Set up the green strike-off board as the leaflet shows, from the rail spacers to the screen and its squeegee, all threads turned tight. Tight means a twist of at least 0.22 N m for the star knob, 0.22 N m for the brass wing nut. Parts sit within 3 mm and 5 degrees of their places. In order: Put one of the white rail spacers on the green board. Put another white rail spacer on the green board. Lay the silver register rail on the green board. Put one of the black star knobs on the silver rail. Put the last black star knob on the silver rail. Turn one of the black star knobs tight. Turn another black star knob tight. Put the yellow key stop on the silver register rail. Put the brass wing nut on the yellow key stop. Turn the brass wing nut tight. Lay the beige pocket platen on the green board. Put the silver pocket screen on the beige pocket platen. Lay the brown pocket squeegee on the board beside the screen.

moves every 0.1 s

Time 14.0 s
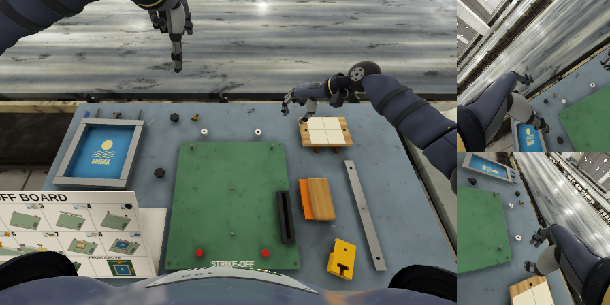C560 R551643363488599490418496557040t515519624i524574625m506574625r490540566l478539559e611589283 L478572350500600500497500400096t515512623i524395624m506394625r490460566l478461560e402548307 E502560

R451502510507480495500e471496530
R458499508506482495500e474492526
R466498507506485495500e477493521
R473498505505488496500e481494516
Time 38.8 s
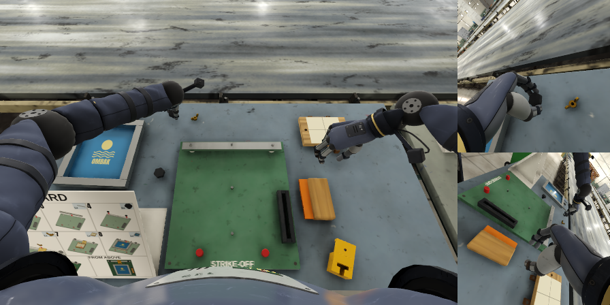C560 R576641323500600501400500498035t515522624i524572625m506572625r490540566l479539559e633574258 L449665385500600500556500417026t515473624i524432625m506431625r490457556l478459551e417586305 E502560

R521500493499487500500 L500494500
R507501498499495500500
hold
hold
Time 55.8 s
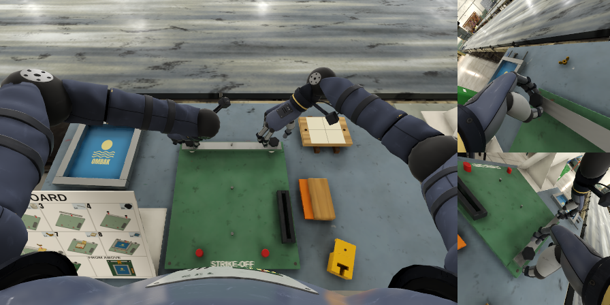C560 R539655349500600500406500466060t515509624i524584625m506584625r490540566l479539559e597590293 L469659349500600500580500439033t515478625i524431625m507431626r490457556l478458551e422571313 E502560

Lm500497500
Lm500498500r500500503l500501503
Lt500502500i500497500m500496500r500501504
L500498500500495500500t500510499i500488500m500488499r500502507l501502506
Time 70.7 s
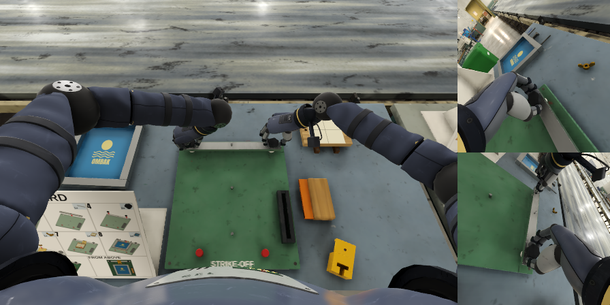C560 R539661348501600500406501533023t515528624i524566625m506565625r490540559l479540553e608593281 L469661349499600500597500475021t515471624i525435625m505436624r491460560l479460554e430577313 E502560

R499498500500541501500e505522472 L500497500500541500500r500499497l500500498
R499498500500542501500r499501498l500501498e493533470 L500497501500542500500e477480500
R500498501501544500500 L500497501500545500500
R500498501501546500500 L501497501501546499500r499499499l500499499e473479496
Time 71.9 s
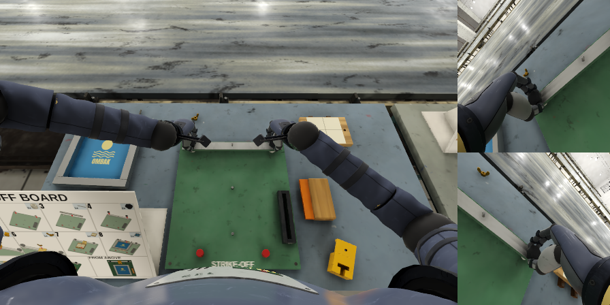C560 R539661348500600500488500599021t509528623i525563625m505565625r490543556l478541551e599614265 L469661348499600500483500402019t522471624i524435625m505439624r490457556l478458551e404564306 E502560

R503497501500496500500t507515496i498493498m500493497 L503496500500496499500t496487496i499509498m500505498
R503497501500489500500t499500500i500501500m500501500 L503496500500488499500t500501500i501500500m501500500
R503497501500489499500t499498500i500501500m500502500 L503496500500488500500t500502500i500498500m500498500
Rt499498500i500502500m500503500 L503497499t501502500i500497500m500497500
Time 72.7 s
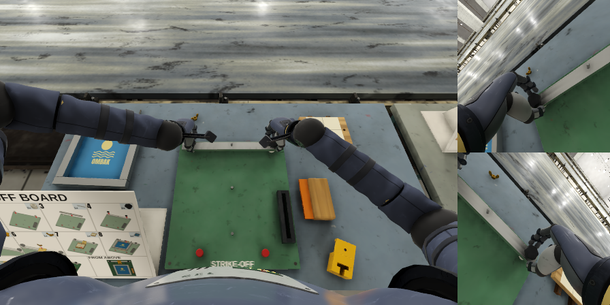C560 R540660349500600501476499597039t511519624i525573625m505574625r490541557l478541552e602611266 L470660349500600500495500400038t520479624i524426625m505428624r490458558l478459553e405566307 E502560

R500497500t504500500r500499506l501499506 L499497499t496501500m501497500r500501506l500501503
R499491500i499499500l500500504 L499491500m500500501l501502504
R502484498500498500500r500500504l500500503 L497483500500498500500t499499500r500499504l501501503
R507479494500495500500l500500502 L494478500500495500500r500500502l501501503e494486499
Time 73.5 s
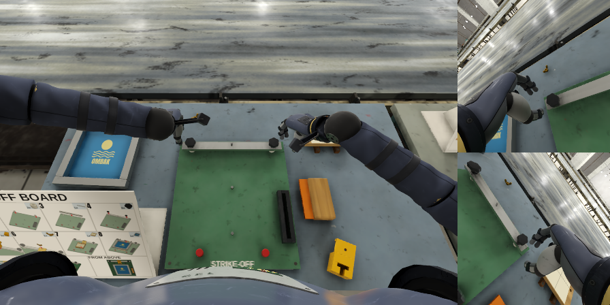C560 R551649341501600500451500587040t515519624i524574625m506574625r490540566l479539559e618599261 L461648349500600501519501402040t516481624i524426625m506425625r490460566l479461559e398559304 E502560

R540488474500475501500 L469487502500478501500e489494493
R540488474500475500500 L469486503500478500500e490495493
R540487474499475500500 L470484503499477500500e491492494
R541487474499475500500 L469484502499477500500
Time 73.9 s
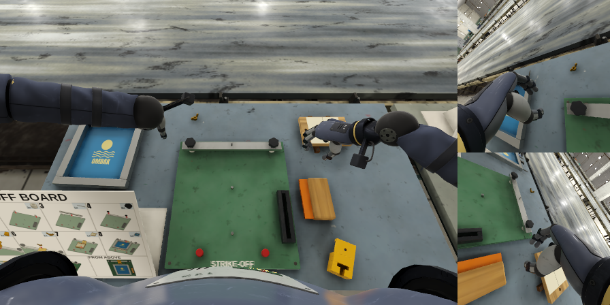C560 R569644329501600501422500563040t515519624i524574625m506574625r490540566l479539559e632580251 L447642350500600500552500414040t516481624i524426625m506425625r490460566l479461559e394556301 E502560

R536490477500477501500 L473488502500480501500
R529495481499481501500 L478494502500484501500
R519499488499488501500 L486498502500490500500
R508501496 L494500501500496500500
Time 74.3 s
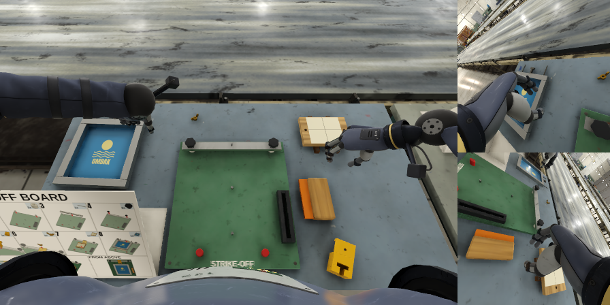C560 R582641321500600501408499539040t515519624i524574625m506574625r490540566l479539559e637571245 L437639351500600500571500429040t516481624i524425625m506425625r490460566l479461559e391556299 E502560

hold
R500500500
Rt500499501i500501500m500501500
R500501495499500500500t500490501i500510500m500510500
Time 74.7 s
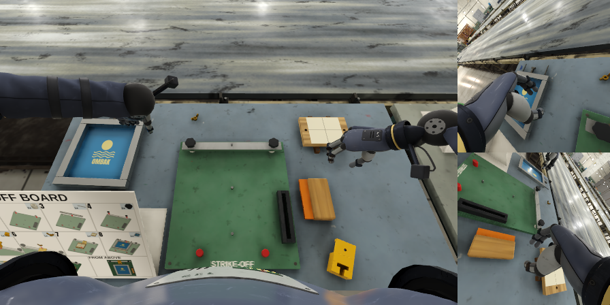C560 R582641321499600500408499539040t515519624i524574625m506574625r490540566l479539559e637571245 L437639351500600500571500430040t516481624i524425625m506425625r490460566l479461559e391556299 E502560

R499504487498500500500t500485500i500515500m500515500
R499507476496500501500
R498509465494500502500
R498510459493500503500
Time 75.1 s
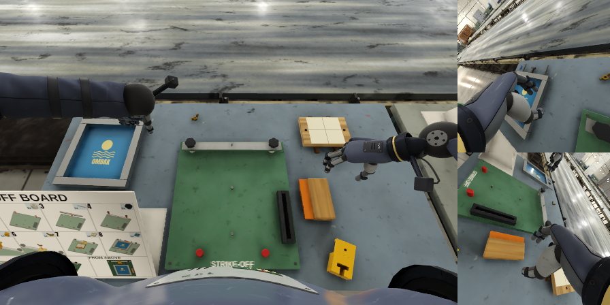C560 R581644311498600494408500539069t515505624i524589625m506589625r490540566l479539559e638567241 L437639351500600500571500430040t516481624i524425625m506425625r490460566l479461559e391556299 E502560

R498511459493500503500
R498511459493500503500
R497511458493500503500
R497511457493500503500
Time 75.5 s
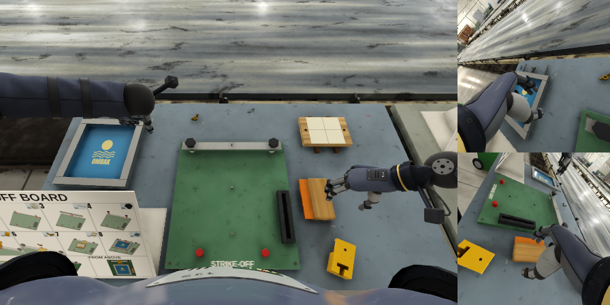C560 R580649292493599484408500539070t515504624i524589625m506589625r490540566l479539559e640559236 L437639351500600500571500430040t516481624i524425625m506425625r490460566l479461559e391556299 E502560

R497511457493500504500
R497510458493500504500
R498509459493500503500
R498510460493500502500
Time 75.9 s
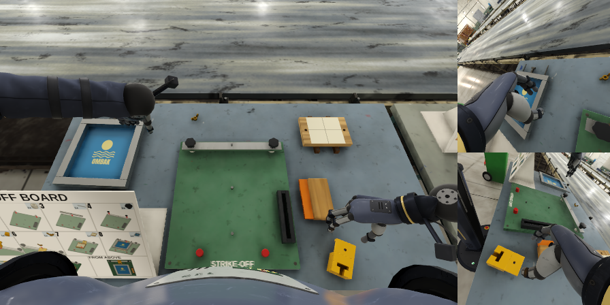C560 R579653273488596474408499539070t515504624i524589625m506589625r490540566l479539559e641553233 L437639351500600500571500430040t516481624i524425625m506425625r490460566l479461559e391556299 E502560

R498511460493500502500
R498511468494500502500
R499510479497500502500
R499507490498500501500
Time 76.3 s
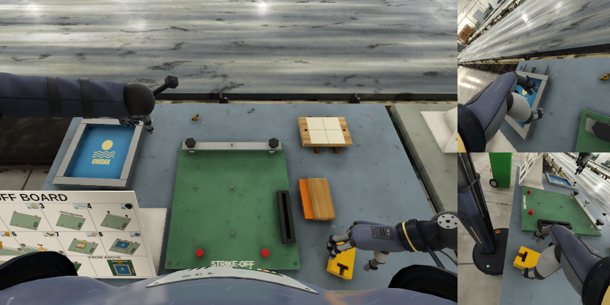C560 R578658259485593467408500539070t515504624i524589625m506589625r490540566l479539559e641552233 L437639351500600500571500430040t516481624i524425625m506425625r490460566l479461559e391556299 E502560

hold
R500500500
hold
hold
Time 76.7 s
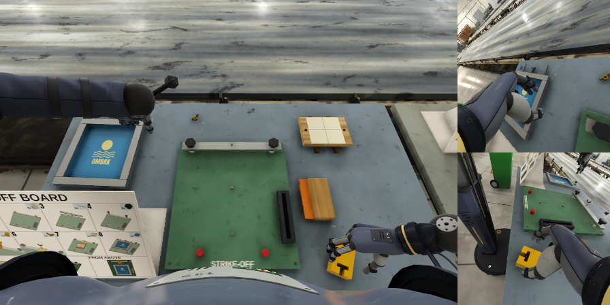C560 R578659258485593465408500539070t515504624i524589625m506589625r490540566l479539559e641552233 L437639351500600500571500430040t516481624i524425625m506425625r490460566l479461559e391556299 E502560

R500504499
R500510499
R500517499
R500524500500499501500
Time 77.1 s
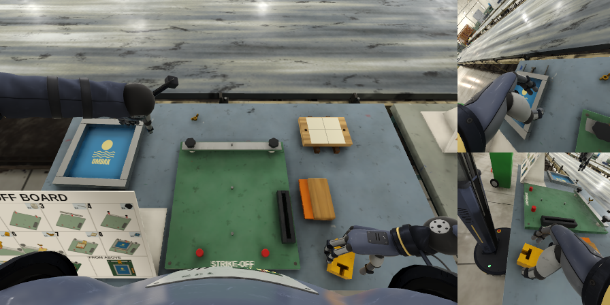C560 R578664257485593465408500539070t515504624i524589625m506589625r490540566l479539559e640556233 L437639351500600500571500430040t516481624i524425625m506425625r490460566l479461559e391556299 E502560

R500524500
R499517500
R499509500
R500503500
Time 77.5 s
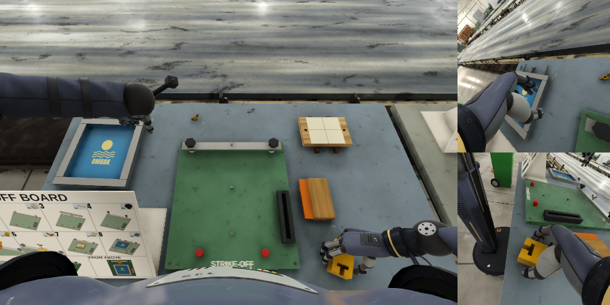C560 R578671257485593465408499538070t515504624i524589625m506589625r490540566l479539559e639564232 L437639351500600500571500430040t516481624i524425625m506425625r490460566l479461559e391556299 E502560

hold
Rt500503500i500499500m500499500
Rt500512500i500490500m500491500
Rt500514500i500488500m500488500
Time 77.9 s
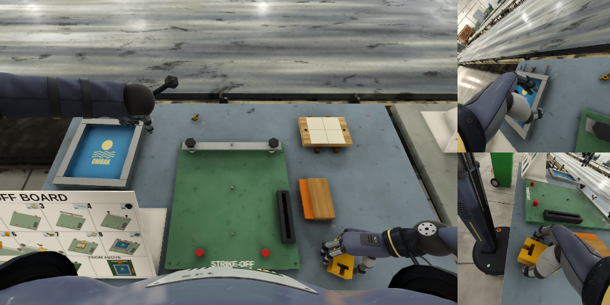C560 R578671257485593466408499538059t515511624i524584625m506585626r490540566l479539559e639564232 L437639351500600500571500430040t516481624i524425625m506425625r490460566l479461559e391556299 E502560

Rt500513500i500488500m500488500
Rt500501500i500497500m500495500
Rt501508499i500497500m500498499r500500499
Rt502521496i499491498m500492497r500500497l500500498
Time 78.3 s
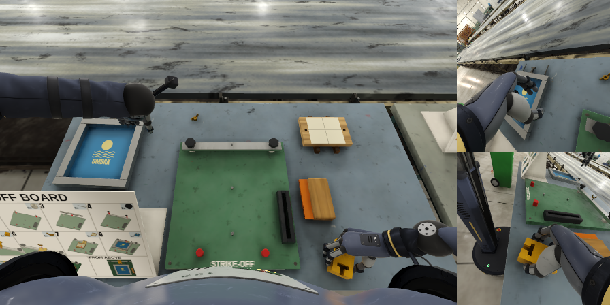C560 R578671257485593466408499538049t515515624i524579626m506579625r490540566l479539559e639564232 L437639351500600500571500430040t516481624i524425625m506425625r490460566l479461559e391556299 E502560

Rt503533492i499486498m500487496
Rt503531492i499485497r500500497l501500497
R500498500t503533491i499482497m499484496r500500497
R500496500r500500497l501501498
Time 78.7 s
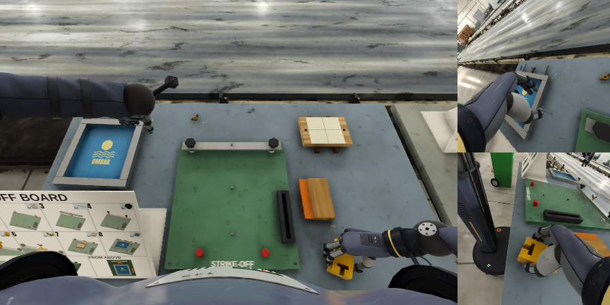C560 R578670257485593465408499538046t515517624i524578625m506578625r490540562l480539556e639564232 L437639351500600500571500430040t516481624i524425625m506425625r490460566l479461559e391556299 E502560

R500491500i498482497r500500497l500500498
R500485500r500500497l500500498
R500484500
R499487500r500501497l500501498
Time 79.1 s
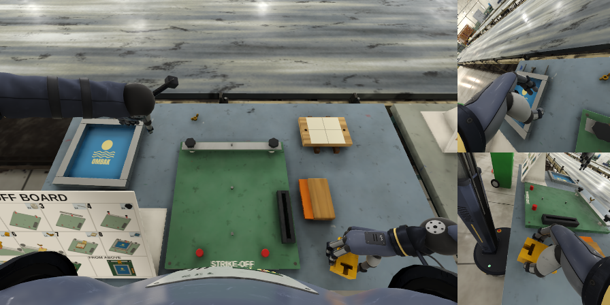C560 R578665257485593465408500538046t515517624i523578625m506578625r490540559l479539554e640559232 L437639351500600500571500430040t516481624i524425625m506425625r490460566l479461559e391556299 E502560

R500492500
hold
R500499500t502533491r499501499l500501499
hold
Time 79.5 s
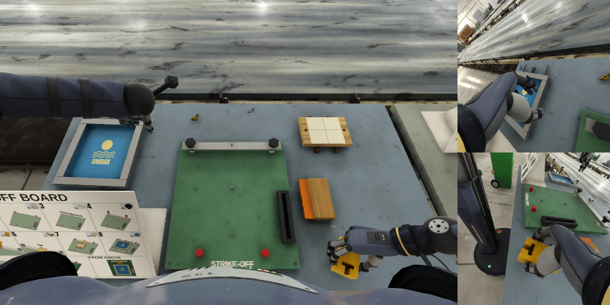C560 R578663257485593465408499538046t515517624i523578625m506578625r490541557l479541552e640557232 L437639351500600500571500430040t516481624i524425625m506425625r490460566l479461559e391556299 E502560

hold
Rr500501499l500501499
hold
R499500500
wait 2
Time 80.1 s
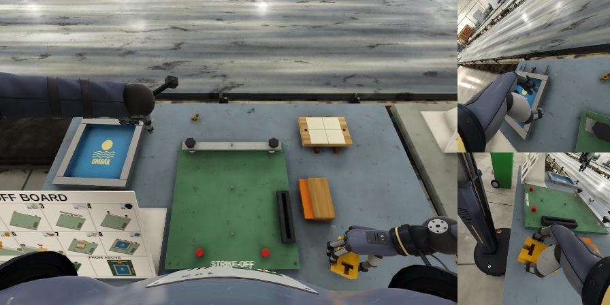C560 R578664257485593465408499538046t514517624i523578625m506578625r490542556l478542551e640557232 L437639351500600500571500430040t516481624i524425625m506425625r490460566l479461559e391556299 E502560

hold
Lt499501501i499498501m500502499
Lt499509502i498490502m500513493
Lt500520501i496479501m499525477
Lt500526499i494477499m500528458
Lt500523497i494479497m501518461
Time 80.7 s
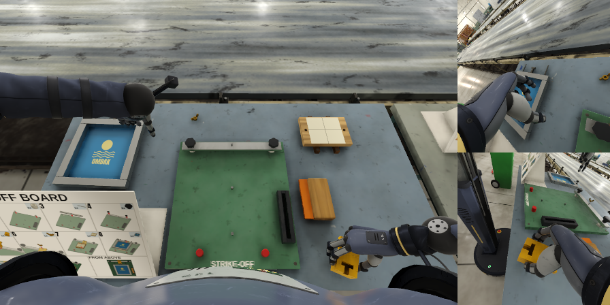C560 R577664257485593465408499538046t514517624i523578625m506578625r490542556l478542551e640557232 L437639351500600500571500430055t515498626i520406627m505450602r490460566l479461559e391556299 E502560

Lt500514497i495488497
Lm500502492
Lm500500495
Lt500498501i499500500
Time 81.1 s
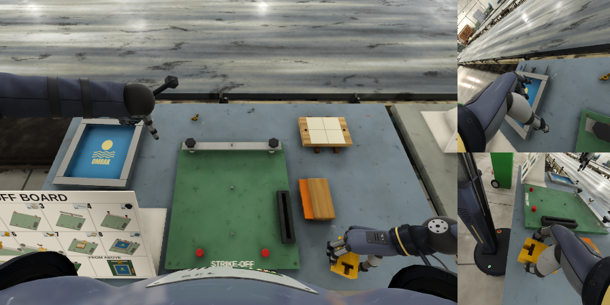C560 R577664257485593465408499538046t514517624i523578625m506578625r490542556l478542551e640557232 L437639351500600500571500430071t515512623i515394624m506457577r490460566l479461559e391556299 E502560

R497498504 L503502503t500487502i500509502m500499497
R492496509501499499500 L508506509t500484501i500517502
R483494519501497499500 L515511517t500487500i500512501
R473492530500496500500 L522515525i500511500e530509521
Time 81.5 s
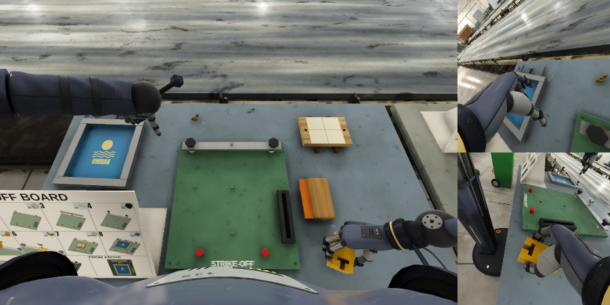C560 R574662262486593466407500537046t514517624i523578625m506578625r490542556l478542551e640560233 L441641355500600500571500430051t515498626i515409626m506456575r490460566l479461559e396558302 E502560

R468491537500495500500 L526517531i500510500
R466491538500494500500 L528518532t500499498i500511500
R465491538501495500500 L528518530t500490500i500511500
R465492538501495500500 L527516530t500487500i500511500
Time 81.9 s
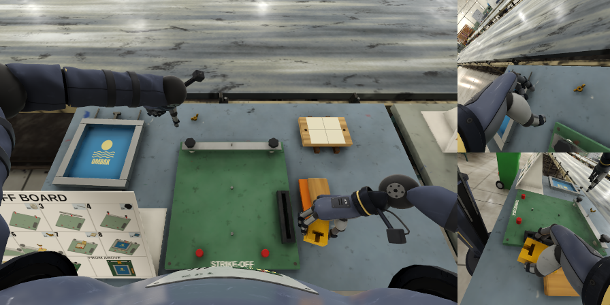C560 R561659276489593465404500530046t514517624i523578625m506578625r490542556l478542551e635577240 L451648367500600500571500430043t515495624i515419626m506456575r490460566l479461559e411564310 E502560

R465493538501495499500 L527516530i500512500e541514513
R465495538501495499500e476532536 L526517530t500490500i500506500e543514511
R466496538500495500500e473528539 L522515526t500491500i500506500
R466496538500495500500 L516514518t500491500
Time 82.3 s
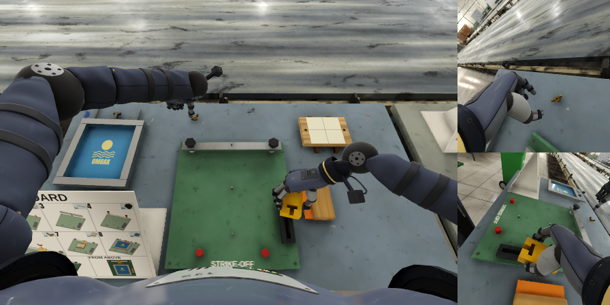C560 R544656295493593465402500521046t514517624i523578625m506578625r490542556l478542551e625592255 L464656381500600500571500430021t515479624i515430626m506456574r490460566l479461559e429570315 E502560

R465496537501495500500 L509510510t500498499i500508498
R464496537501495500500 L503504503t501488497i502516495m500500497r500499498l500500498
R465495538501494500500 Lt500498499i500503499m501500500r499500500l501500500
R465495538501494500500 Lt501490498i501507498m500500498r500500499l500500499
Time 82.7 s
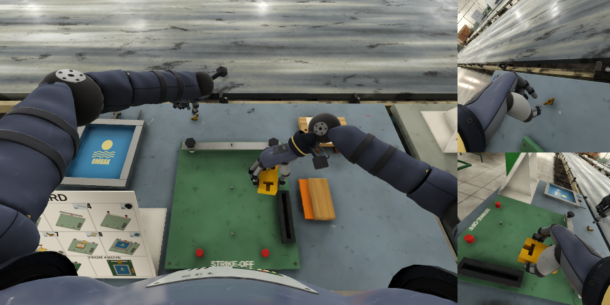C560 R529655312496593464401500513046t514517624i523578625m506578625r490542556l478542551e609600273 L466659384500600500571500430005t516470623i517443623m506456573r490459565l479461558e434573315 E502560

R465496538501495500500 Lt499503502i498491503m500500502r500500501l500500501
R466496538501495500500 Lt500498500i500500501m499500500
R467498537502495500500 Lt500505502i499492502m500500501r500500501
R467501536502495500500 Lt500502501
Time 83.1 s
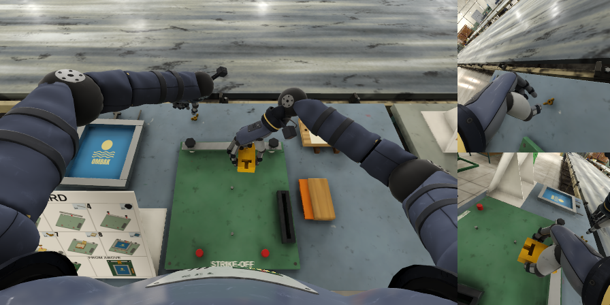C560 R513654329499594465400500504046t514517624i523578625m506578625r490542556l478542551e590601289 L466659384500600500571500430008t515470624i516438625m506456574r490460566l479461559e434573315 E502560

R472506529501496499500
R481510520501497499500
R491509511 L500500500
hold
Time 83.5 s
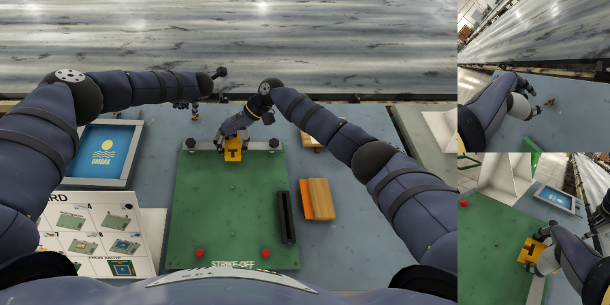C560 R505657339501594465400501499046t514517624i523578625m506578625r490542556l478542551e575599296 L466659384500600500571500430012t515472625i515434625m506456574r490460566l479461559e435573315 E502560

hold
R500499499
hold
hold
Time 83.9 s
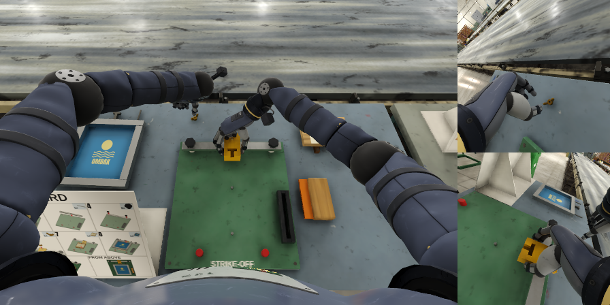C560 R504657339501594466400501500046t514517624i523578625m506578625r490542556l478542551e574599297 L466659384500600500571501430012t515472625i515434625m506456574r490460566l479461559e434573315 E502560

L499500500
Rt504533490m500484496r500501499 L499500500
hold
hold
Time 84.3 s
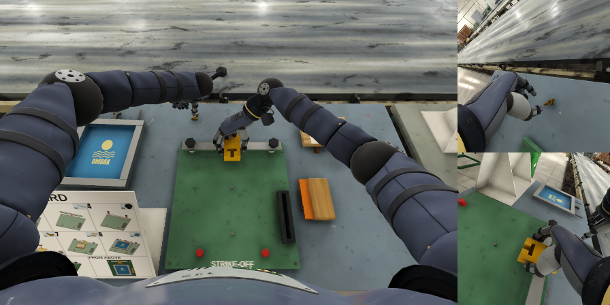C560 R504657339501594466400501500046t514517624i524578625m506578625r490543556l478542551e574599297 L466659384500600500571500430012t515472625i515434625m506456574r490460566l479461559e434573315 E502560

R500500500
R500501500500500501500
R500501500501500501500
R500502500501500501500
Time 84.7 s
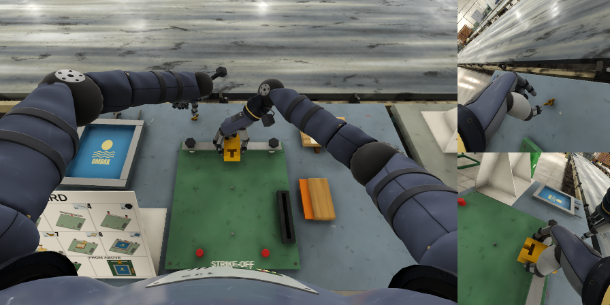C560 R504658339500594467400500500046t515517624i524578625m506578625r490543556l478542551e575600296 L466659384500600500571500430012t515472625i515434625m506456574r490460566l478461559e434573315 E502560

R500503500
R500507500
R500510500
R500514500
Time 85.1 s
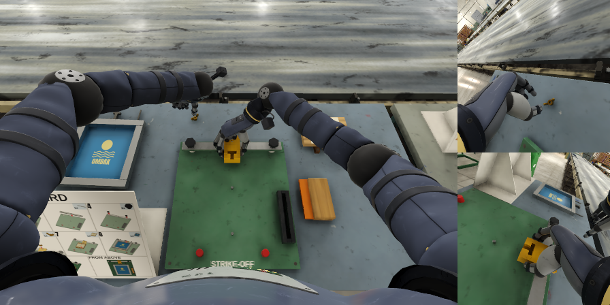C560 R505661339500594467400500500046t515517624i524578625m506578625r490543556l478542551e574601296 L466659384500600500571500430012t515472625i515434625m506456574r490460566l479461559e434573315 E502560

R499515500 L500500500
R500513500
R500509499
R500504499
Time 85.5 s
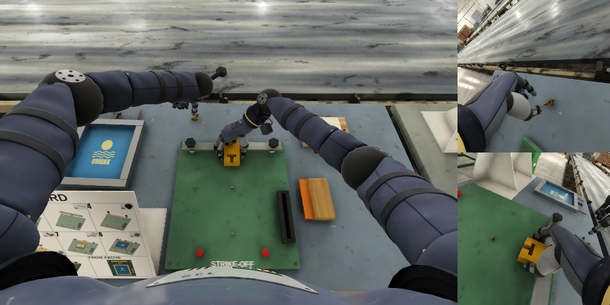C560 R504667339500594467400499500046t515517624i524578625m506578625r490543556l478542551e571602295 L466659384500600500571500430012t515472625i515434625m506456574r490460566l478461559e434573315 E502560

hold
hold
R500501500
hold
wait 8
